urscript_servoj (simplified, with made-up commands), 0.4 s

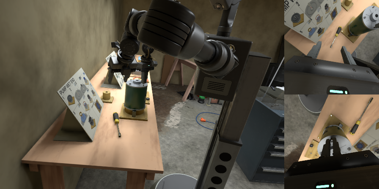R joints 111 1 -106 109 -68 15 -135, 426 -8 233, 0 0 -100, 45 89 0, 9. L joints 124 62 -111 131 -59 5 -63, 476 284 318, 35 -35 -87, -71 -71 0, 65. Torso joints 848. Base. Camera 179 981 575, 23 -89 -39, -95 -29 10
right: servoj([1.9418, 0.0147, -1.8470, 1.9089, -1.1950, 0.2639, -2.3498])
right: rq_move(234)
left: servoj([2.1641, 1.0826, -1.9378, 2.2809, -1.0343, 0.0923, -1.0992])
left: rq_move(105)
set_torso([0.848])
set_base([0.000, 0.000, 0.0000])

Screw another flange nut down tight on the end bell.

right: servoj([1.9169, 0.0091, -1.8630, 1.9057, -1.1871, 0.2347, -2.3513])
right: rq_move(240)
set_base([0.000, 0.000, -0.0004])
